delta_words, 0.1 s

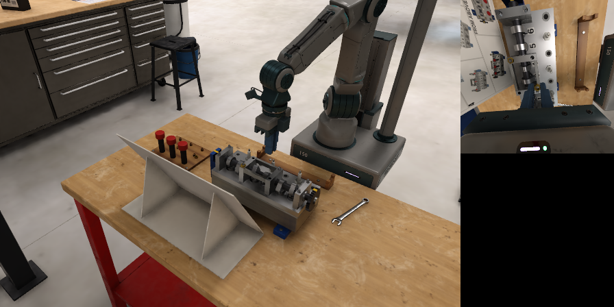R 120 569 825, 0 100 0, 65 0 76, 12. Base. Camera 783, 0 58 81, 100 0 0

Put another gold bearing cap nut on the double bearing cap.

R right 18 down 3 near 18 ccw 18 close 12 B500500500
